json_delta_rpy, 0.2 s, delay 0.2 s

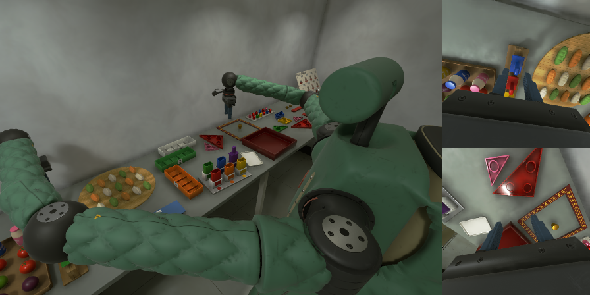R 662 -538 1001, 0 0 -100, 68 -73 0, 60. L 1062 320 936, 0 0 -100, -37 -93 0, 32. Base. Camera 180 552 1515, 36 -76 -54, -90 -44 2

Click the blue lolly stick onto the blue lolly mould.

{"left": {"position": {"x": 0.2, "y": -0.5, "z": -22.1}}}
